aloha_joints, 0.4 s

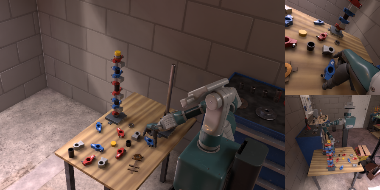R joints 62 79 -98 109 27 -40 90, 481 -353 27, 6 13 -99, 93 -37 0, 67, tips 15 -9 124, 15 102 125, 6 43 74, -10 40 66, -21 39 59. Torso joints 648. Base. Camera -161 820 1248, 43 -71 -57, -83 -56 6
[1.086, 1.379, -1.702, 1.909, 0.475, -0.700, 1.569, 0.69, 0.015, -0.009, 0.124, 0.015, 0.102, 0.125, 0.006, 0.043, 0.074, -0.010, 0.040, 0.066, -0.021, 0.039, 0.059, 0.648, 0.000, 0.000, 0.000]

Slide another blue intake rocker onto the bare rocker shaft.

[1.077, 1.373, -1.702, 1.899, 0.465, -0.696, 1.577, 0.69, 0.015, -0.009, 0.124, 0.015, 0.102, 0.125, 0.006, 0.044, 0.074, -0.010, 0.040, 0.066, -0.021, 0.039, 0.059, 0.648, 0.000, 0.000, 0.000]
